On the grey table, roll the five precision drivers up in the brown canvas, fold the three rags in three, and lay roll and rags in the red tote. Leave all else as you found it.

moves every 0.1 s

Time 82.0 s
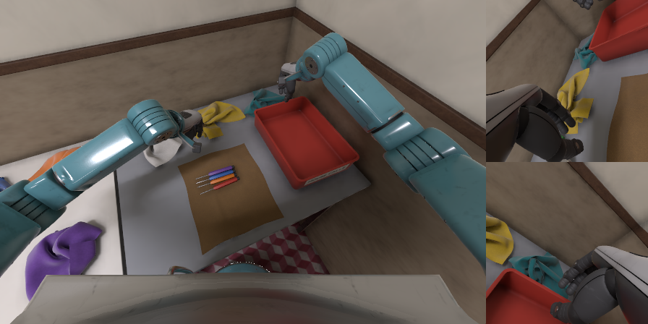C558 R537602380499600508482492598023t515528624i521566626m504566625e584572294 L464615344493599510472508404020t515471625i521436625m504435626e404585273 E500557

L484499520502517502500
L485500520502516502500
L486502520502516502500
L486503521502516502500
L486506521502516502500
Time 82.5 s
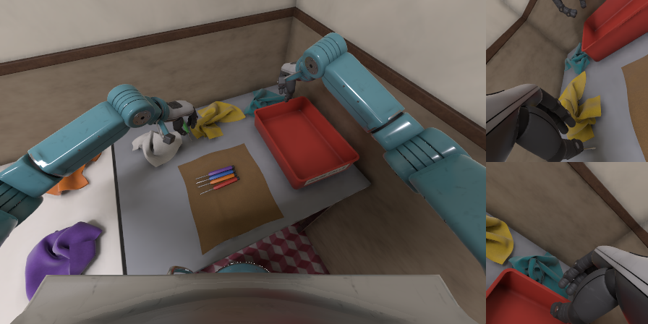C558 R537602380499600508482492598023t515528624i521566626m504566625e584572294 L457616355493598516444509418020t515471625i521436625m504435626e397578274 E500557

L486507522502516502500
L486509523502515502500
L486510523503515502500
L486512523503516502500
L486513524502516502500
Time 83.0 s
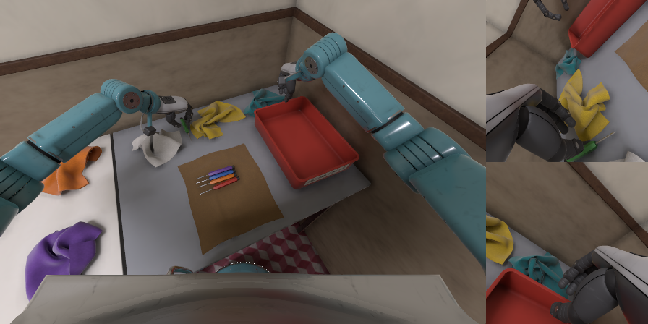C558 R537602380499600508482492598023t515528624i521566626m504566625e584572294 L449621367495597522423510437020t515471625i521436625m504435626e399574279 E500557

L487514523502515502500
L489513520502513502500
L491511516502510502500
L493508513502508502500
L496505507501505501500
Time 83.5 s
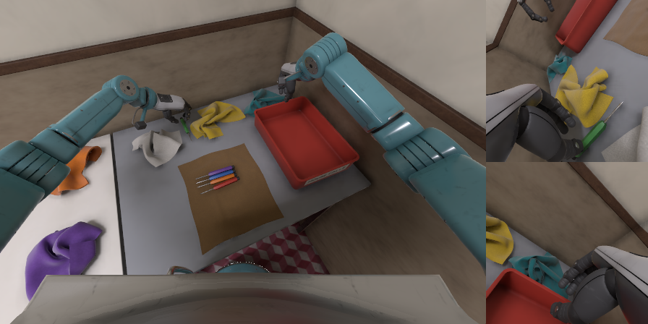C558 R537602380499600508482492598023t515528624i521566626m504566625e584572294 L444627376497597525412509453020t515471625i521436625m504435626e408573286 E500557

hold
L500501500
hold
hold
L500502501
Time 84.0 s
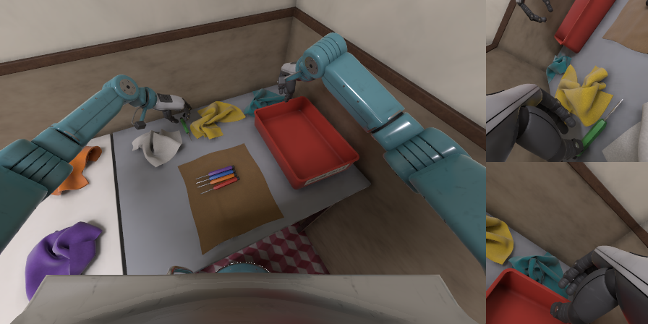C558 R537602380499600508482492598023t515528624i521566626m504566625e584572294 L444628377497597525411509455020t515471625i521436625m504435626e409573287 E500557

L500505501500499500500t500501500i500499500
L500507502500498500500
L500509502500498501500
L500510502
L501512502499499502500
